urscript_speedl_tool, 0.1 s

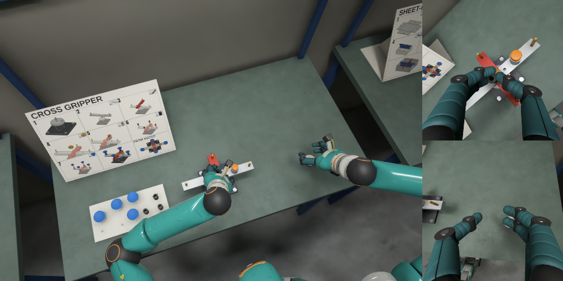R 332 938 387, -26 78 56, 91 0 42, 36, tips 0 -27 146, 12 26 146, -12 26 147. L 32 967 324, 4 80 60, 88 25 -40, 4, tips 0 13 145, 12 -3 144, -12 -14 147. Base. Camera 1108, 1 91 41, 100 -1 0

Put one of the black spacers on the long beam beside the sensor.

speedl(in_tool([0.000, 0.000, 0.000, 0.00, 0.00, 0.00]), a=5) # right
rq_move(181) # right
set_thumb([0.000, 0.000, 0.000]) # right
set_index([0.000, 0.000, 0.000]) # right
set_middle([0.000, 0.000, 0.000]) # right
speedl(in_tool([0.179, 0.139, 0.062, -0.23, 0.08, 0.37]), a=5) # left
rq_move(255) # left
set_thumb([0.000, 0.000, 0.000]) # left
set_index([0.000, 0.000, 0.000]) # left
set_middle([0.000, 0.000, 0.000]) # left
set_base([0.000, 0.000, 0.00])
